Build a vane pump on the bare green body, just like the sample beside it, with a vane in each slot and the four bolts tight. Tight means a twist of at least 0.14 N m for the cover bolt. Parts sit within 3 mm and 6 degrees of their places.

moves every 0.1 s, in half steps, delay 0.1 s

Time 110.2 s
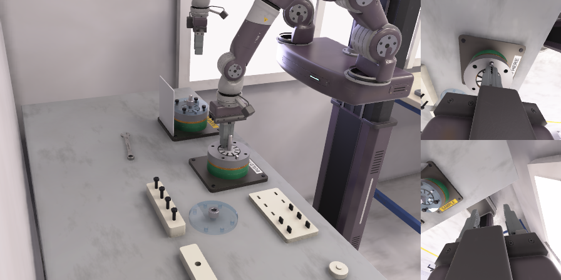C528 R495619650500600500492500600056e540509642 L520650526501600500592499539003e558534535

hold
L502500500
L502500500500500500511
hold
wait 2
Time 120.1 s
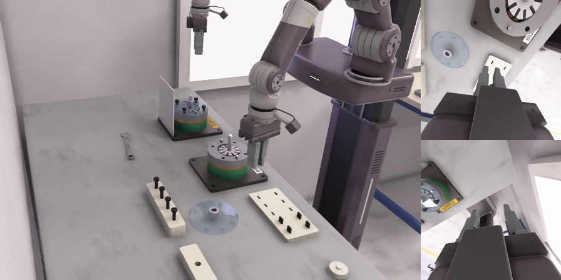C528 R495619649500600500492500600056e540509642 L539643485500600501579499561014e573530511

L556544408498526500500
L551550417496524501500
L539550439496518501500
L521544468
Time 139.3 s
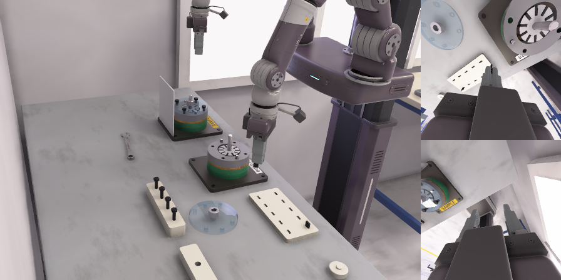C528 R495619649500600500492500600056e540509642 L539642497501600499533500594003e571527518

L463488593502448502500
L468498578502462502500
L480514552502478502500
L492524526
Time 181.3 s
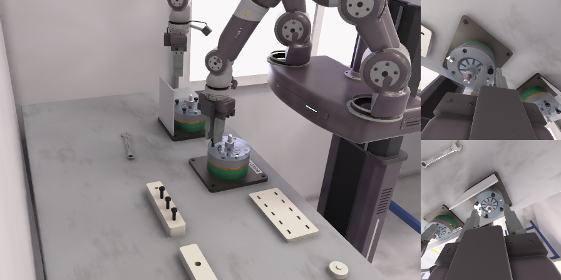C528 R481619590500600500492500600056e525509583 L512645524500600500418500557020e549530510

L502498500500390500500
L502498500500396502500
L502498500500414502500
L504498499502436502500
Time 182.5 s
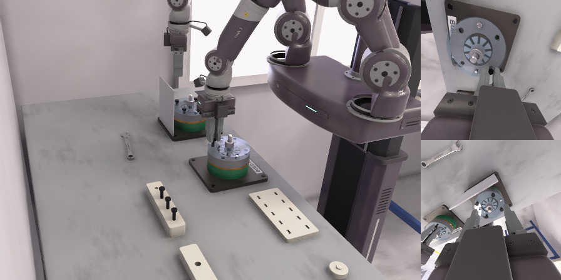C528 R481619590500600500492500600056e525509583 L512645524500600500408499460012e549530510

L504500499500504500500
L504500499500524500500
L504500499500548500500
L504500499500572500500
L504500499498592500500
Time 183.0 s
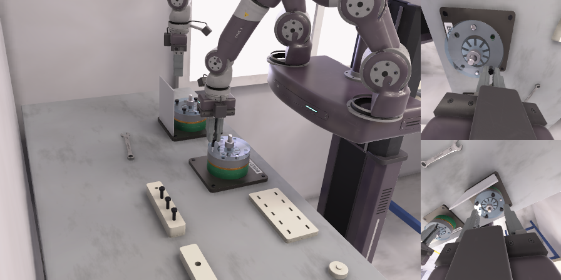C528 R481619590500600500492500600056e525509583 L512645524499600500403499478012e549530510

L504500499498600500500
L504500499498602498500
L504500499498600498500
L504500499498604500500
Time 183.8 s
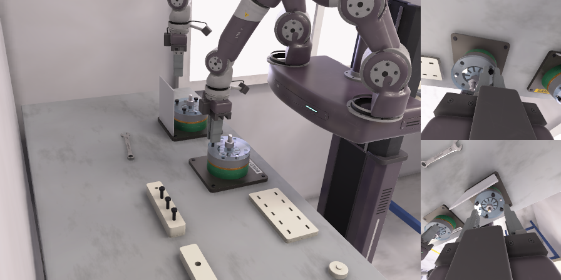C528 R481619590500600500492500600056e525509583 L512645524500600500470500595012e549530510

L502500502500602500500
L502500502498602500500
L502500502498602500500
L502500502498602500500
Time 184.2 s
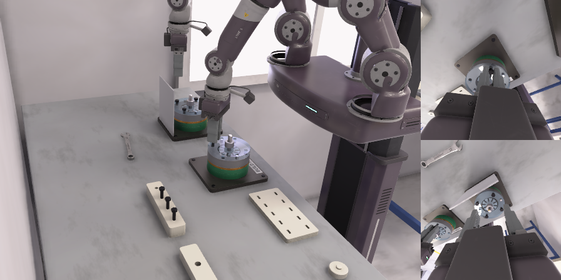C528 R481619590500600500492500600056e525509583 L512645524500600500545500589012e549530510

L502500502500602500500
L502500502500602500500
L502500502498600500500
L502500502498602500500
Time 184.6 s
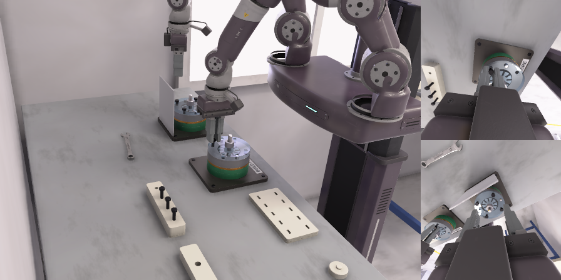C528 R481619590500600500492500600056e525509583 L512645524500600500594500533012e549530510

L504500501500604500500
L505500503500602500500
L505500503498602500500
L505500503498602500500
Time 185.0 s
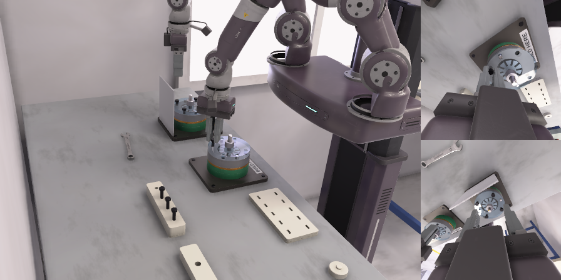C528 R481619590500600500492500600056e525509583 L512645524499600500591500458012e549530510

L504500501500604498500
L504500501500600498500
L504500501500592500500
L504500501500576500500
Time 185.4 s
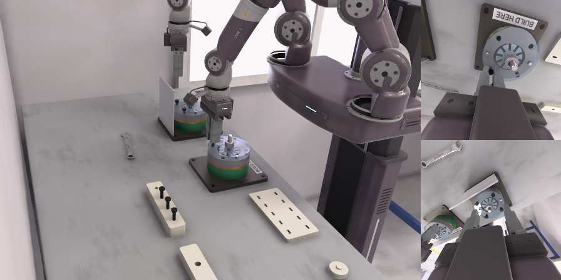C528 R481619590500600500492500600056e525509583 L512645524500600500536500407012e549530510

L504500501500558500500
L504500501500542500510
L504500501500522500508
hold
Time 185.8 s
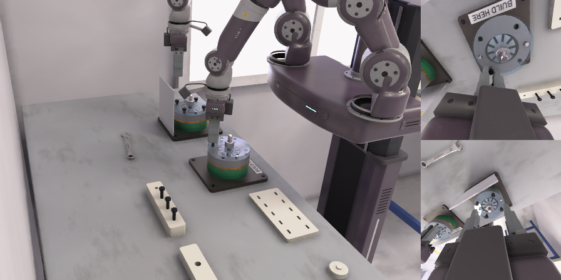C528 R481619590500600500492500600056e525509583 L512645524500600500491500400022e549530510

L502498500500500500500
L502498498500498500500
L502498498500484500500
L502498498500466500500
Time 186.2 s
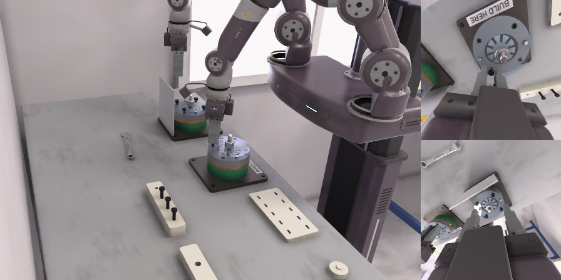C528 R481619590500600500492500600056e525509583 L512645524500600500488500401020e549530511

L502498498500440500500
L504498499502418502500
L504498499502404502500
L502498498500394500500
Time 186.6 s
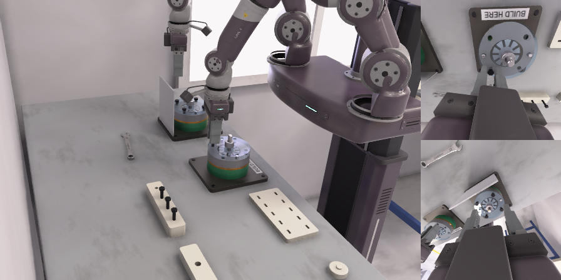C528 R481619590500600500492500600056e525509583 L512645524500600500530500405020e549530510

L502498500500390500500
L502498500502390500500
L502498500502392500500
L502498500502390500500
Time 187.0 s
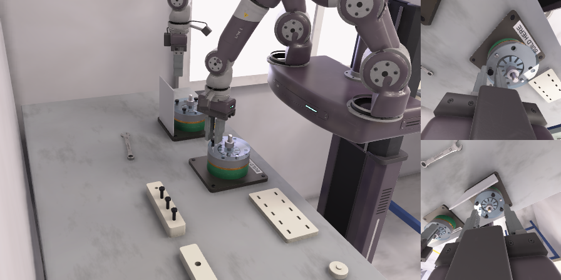C528 R481619590500600500492500600056e525509583 L512645524500600500590500456020e549530510

L504500499500390500500
L504500497500392500500
L504498497502390500500
L502498500502390502500
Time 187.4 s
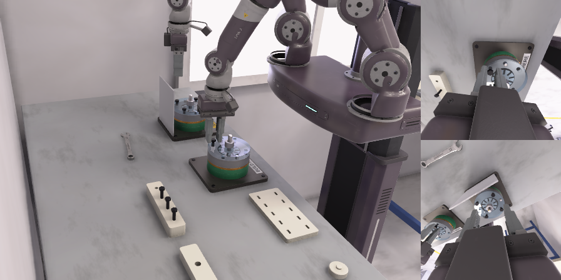C528 R481619590500600500492500600056e525509583 L512645524500600500593500536020e549530510

L502498500500392500500
L502498500500390500500
L502498500502390500500
L504498499502390502500
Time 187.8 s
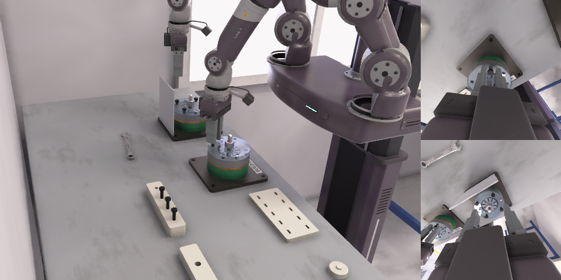C528 R481619590500600500492500600056e525509583 L512645524500600499537501593020e549530510

L504498497502390502500
L504498499502390500500
L502498500502390500500
L502500500500390500500
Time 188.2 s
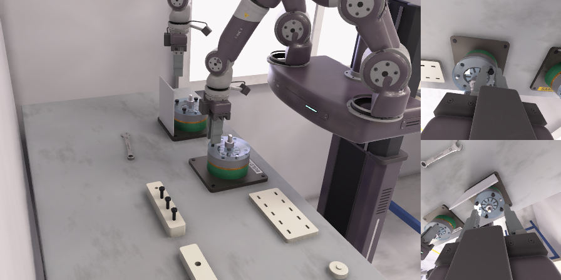C528 R481619590500600500492500600056e525509583 L512645524500600500457500590020e549530510

L502500500500392500500
L502498500502392502500
L502498500502390502500
L504498497502394502500
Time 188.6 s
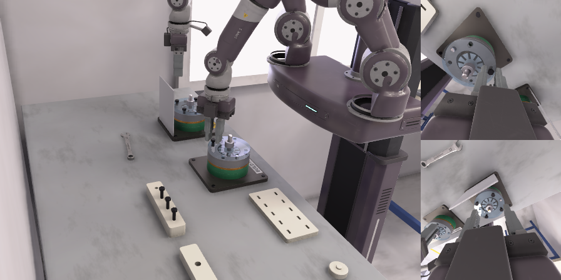C528 R481619590500600500492500600056e525509583 L512645524500600500402500520020e549530510

L504498497500412500500
L502498500500438500500
L502498500500468500500
L502498500500490502500
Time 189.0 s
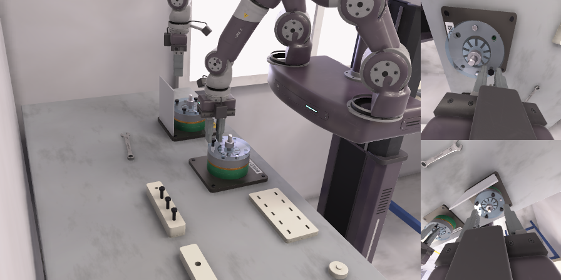C528 R481619590500600500492500600056e525509583 L512645524500600500406500465020e549530510

hold
hold
L504498499500502500480
hold
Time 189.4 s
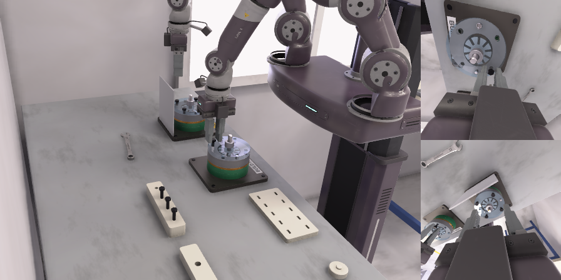C528 R481619590500600500492500600056e525509583 L512645524499600500408499461020e549530510

L502498500500500500500
hold
L504498499500504500500
L504498499500524500500
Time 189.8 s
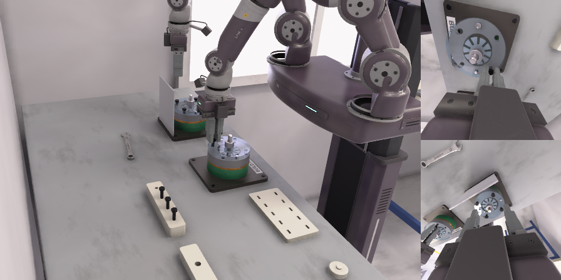C528 R481619590500600500492500600056e525509583 L512645524499600500408499461012e549530510

L504498499500546498500
L504498499500572498500
L504498499500592500500
L504498499498602500500
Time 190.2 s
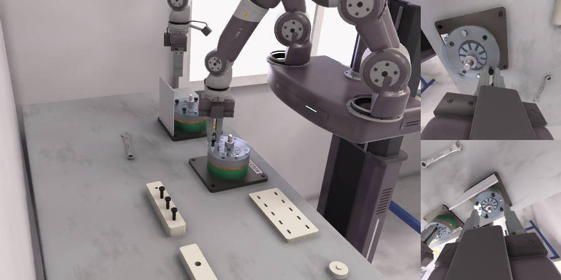C528 R481619590500600500492500600056e525509583 L512645524500600500400500503012e549530510

L504498499498600500500
L504498499498602500500
L504498499498604498500
L504500499498602498500
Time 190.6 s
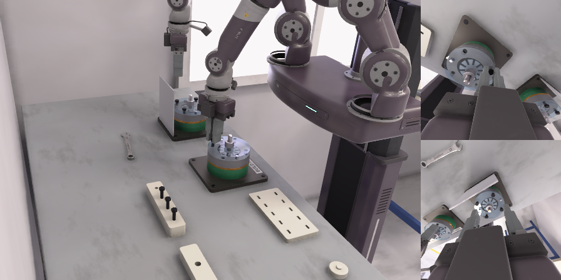C528 R481619590500600500492500600056e525509583 L512645524499600500430499571012e549530510

L504500499498602500500
L504500499498604500500
L504500499498602498500
L504500499498602498500
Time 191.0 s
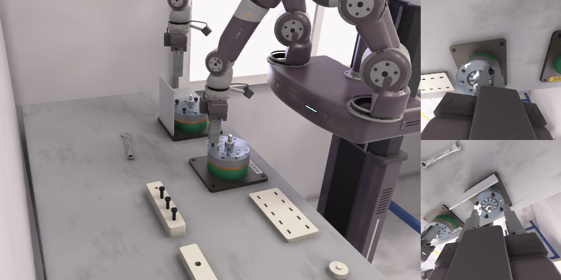C528 R481619590500600500492500600056e525509583 L512645524499600500500500600012e549530510

L504500499498602500500
L504500499498604500500
L504500499498602500500
L504500499498602500500
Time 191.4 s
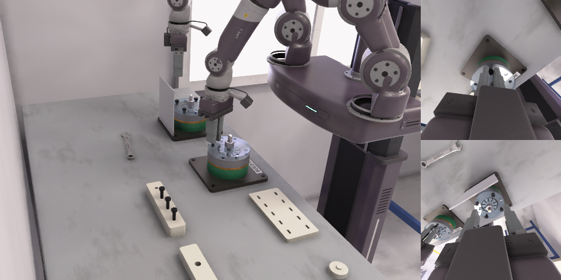C528 R481619590500600500492500600056e525509583 L512645524499600500569500572012e549530510

L504500499498602500500
L504500499498604500500
L504500499498602500500
L504500499498602500500
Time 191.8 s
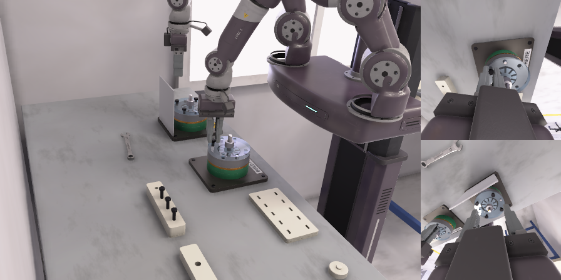C528 R481619590500600500492500600056e525509583 L512645524499600500600501503012e549530510

L504500499498602500500
L504500499498602500500
L504500499498602500500
L504500499498602500500
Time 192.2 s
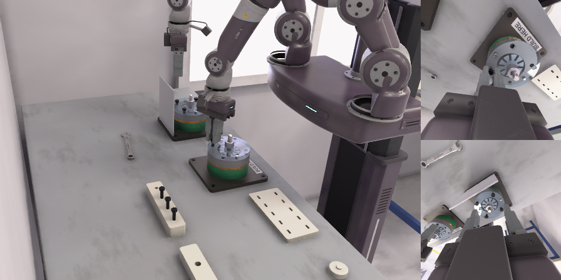C528 R481619590500600500492500600056e525509583 L512645524499600500574501433012e549530510

L504500499498600500500
L504500499498590498500
L504500499498576498500
L504500499500560500500
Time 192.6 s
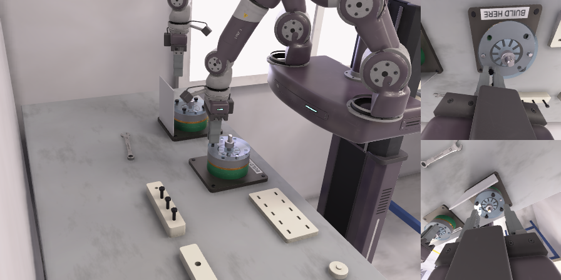C528 R481619590500600500492500600056e525509583 L512645524500600500513500401012e549530510

L504500499500542500510
L504500499500522500508
hold
hold
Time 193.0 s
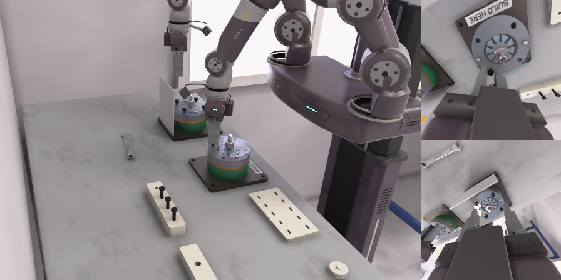C528 R481619590500600500492500600056e525509583 L512646524500600500486500401020e549530510

L502498500500496500500
L502498500500484500500
L502498498500468500500
L502498498500442500500
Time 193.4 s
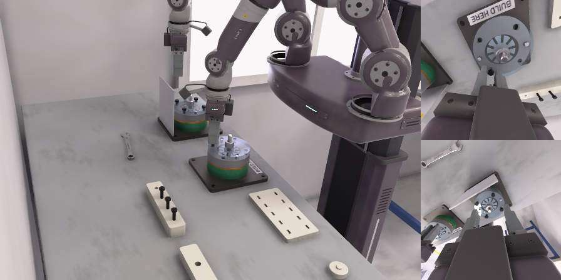C528 R481619590500600500492500600056e525509583 L512646524500600500495500400020e549530510

L502498500500418502500
L504498499502402502500
L504498499502392500500
L502498500502392500500
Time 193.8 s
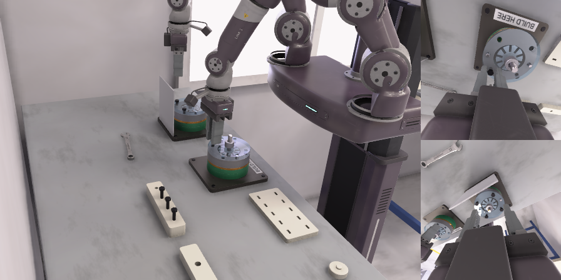C528 R481619590500600500492500600056e525509583 L512645524500600500555500417020e549530510

L502498500500390500500
L502498498500392500500
L502498500502392500500
L504498499502390502500
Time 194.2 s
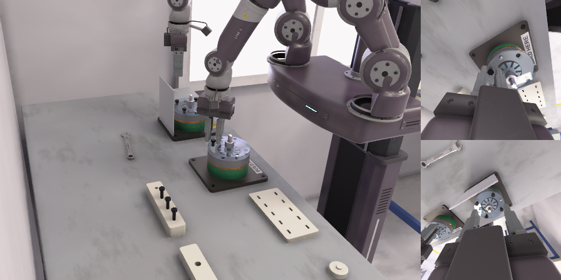C528 R481619590500600500492500600056e525509583 L512645524500600500599500484020e549530510

L504498497500390500500
L502498500500390500500
L502500500502390500500
L504500499502392500500
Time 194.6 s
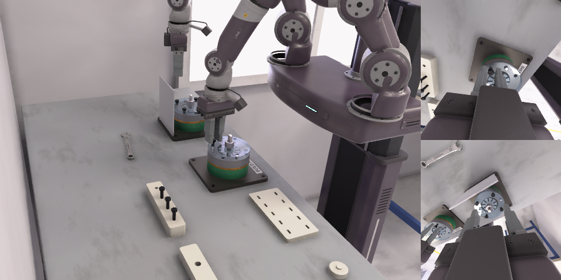C528 R481619590500600500492500600056e525509583 L512645524500600499579501562020e549530510

L504498497502390500500
L502498500502390502500
L502498500500390502500
L502498500500390500500
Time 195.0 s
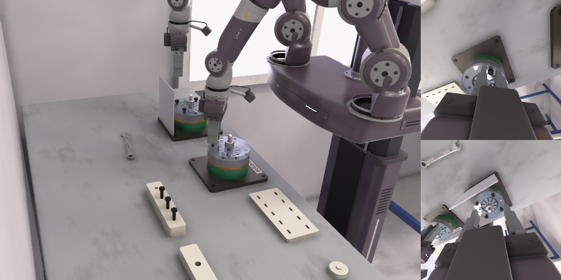C528 R481619590500600500492500600056e525509583 L512646524499600500508500600020e549530510

L502498500502392500500
L502498500502392502500
L504498497502388502500
L504498499502390500500
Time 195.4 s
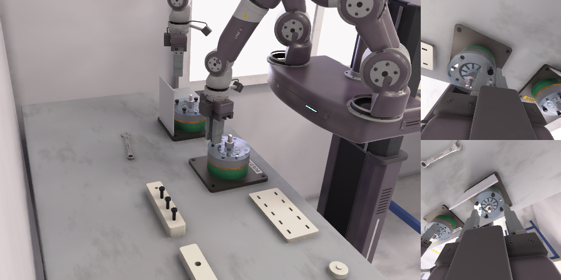C528 R481619590500600500492500600056e525509583 L512645524500600500425500566020e549530510

L502498500502392500500
L502498500502390502500
L502498498500394502500
L502498500500412500500
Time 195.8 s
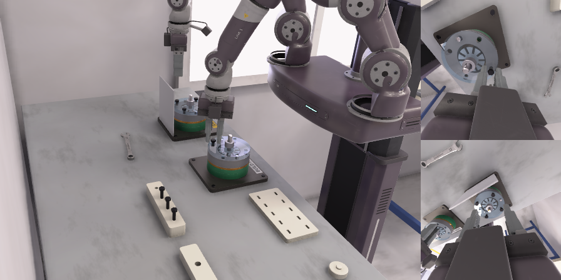C528 R481619590500600500492500600056e525509583 L512645524500600500400500500020e549530510

L502498500502438500500
L502498500500466500500
L504498497500488500500
hold
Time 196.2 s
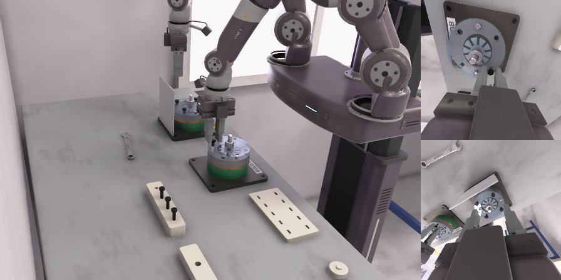C528 R481619590500600500492500600056e525509583 L512645524500600500408500462020e549530510

L502500500
hold
L502498500500500502480
hold
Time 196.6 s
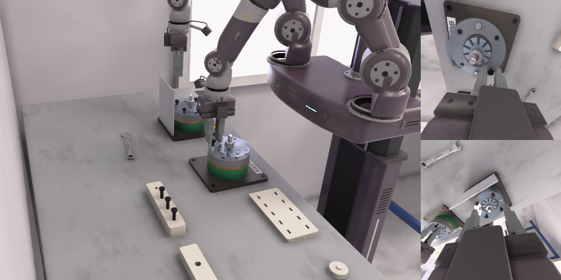C528 R481619590500600500492500600056e525509583 L512646524500600500408500462019e549531510

hold
hold
L504498499500504500500
L504498499500524500500
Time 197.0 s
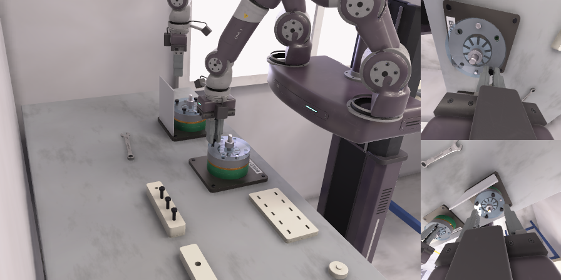C528 R481619590500600500492500600056e525509583 L512646524499600500408499462012e549530510

L504498499500548500500
L504498499498578500500
L504498499498600500500
L504498499498608498500
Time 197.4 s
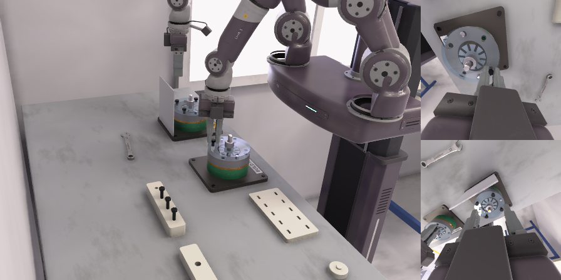C528 R481619590500600500492500600056e525509583 L512646524499600500400499506012e549530510

L504498499498610498500
L504498499498612500500
L504498499500610500500
L504498499498608498500
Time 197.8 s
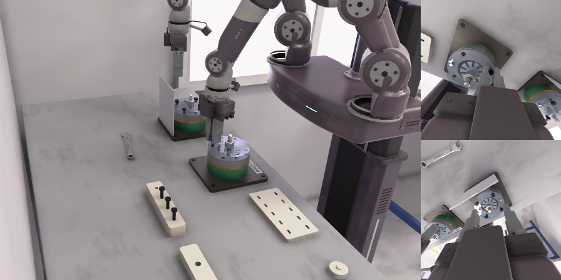C528 R481619590500600500492500600056e525509583 L512646524499600500437499578012e549530510

L504498499498612498500
L504498499498612500500
L504498499498612500500
L504498499498610498500
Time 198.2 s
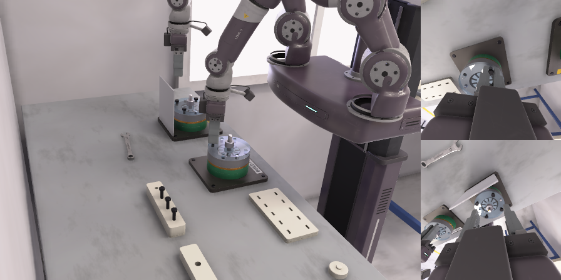C528 R481619590500600500492500600056e525509583 L512646524499600500516500599012e549530510

L504498499498610498500
L504498499498612500500
L504498499498610500500
L504498499498610500500
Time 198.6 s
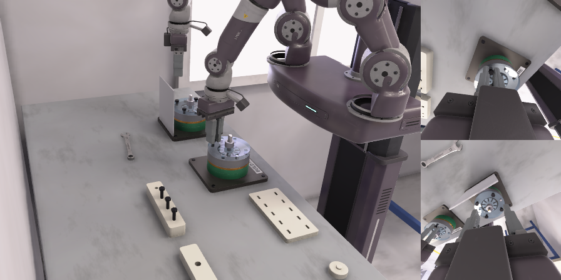C528 R481619590500600500492500600056e525509583 L512646524500600500584500555012e549530510

L504498499498612500500
L504498499498612500500
L504498499498612500500
L504498499498610500500
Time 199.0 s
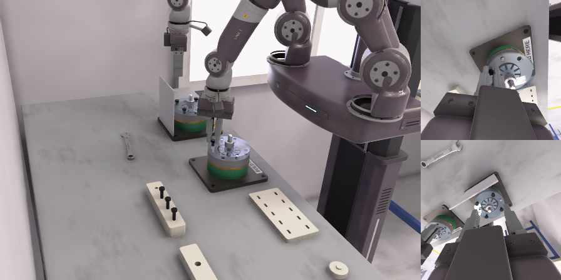C528 R481619590500600500492500600056e525509583 L512646524500600500597500475012e549530510

L504498499498612500500
L504498499498612500500
L504498499498610500500
L504498499498596500500
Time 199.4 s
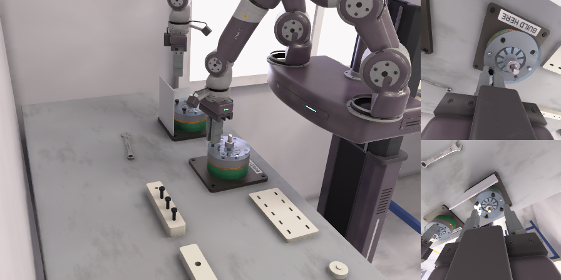C528 R481619590500600500492500600056e525509583 L512646524499600500546500411012e549530510

L504498499500580500500
L504498499500558498500
L504498499500540498510
L504498499500522500508
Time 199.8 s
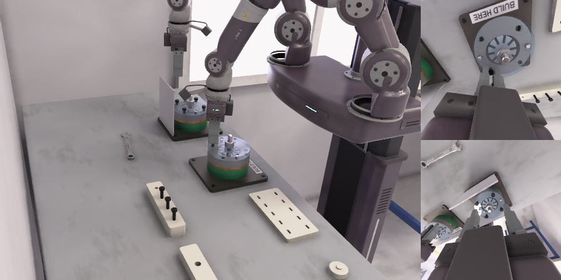C528 R481619590500600500492500600056e525509583 L512646524500600500494500400014e549530510

L502498500500504500500
L502498498500486500500
L502498498500466500500
L502498500500440500500
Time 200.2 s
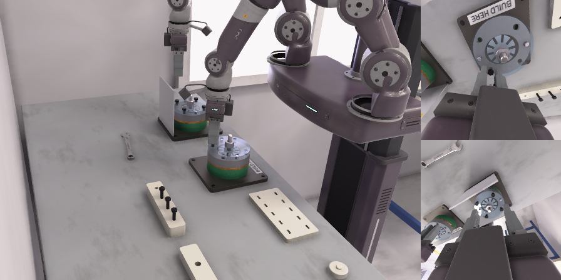C528 R481619590500600500492500600056e525509583 L512646524500600500496500400020e549530510

L502498500500418502500
L504498499502402502500
L504500499502394500500
L502500500502390500500
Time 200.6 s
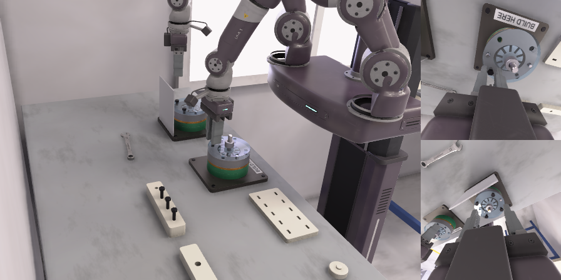C528 R481619590500600500492500600056e525509583 L512646524499600500557500418020e549530510

L502498500500392500500
L502498498500390500500
L502498498502392500500
L504498499502392502500
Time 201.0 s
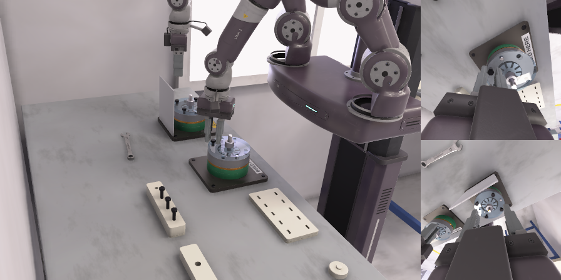C528 R481619590500600500492500600056e525509583 L512646524500600500600500495020e549531510

L504498499500390500500
L502498500502390500500
L502498500502392500500
L502498500500390500500
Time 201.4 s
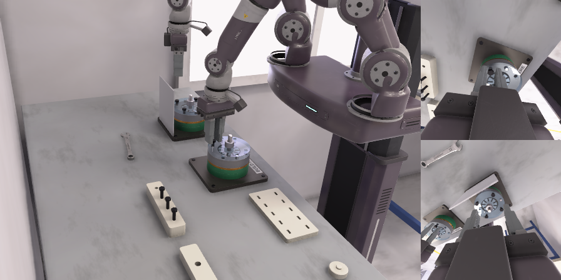C528 R481619590500600500492500600056e525509583 L512646524500600500578500562020e549530510

L502498500500390500500
L504498499502390502500
L504498497502390502500
L502498498502392500500
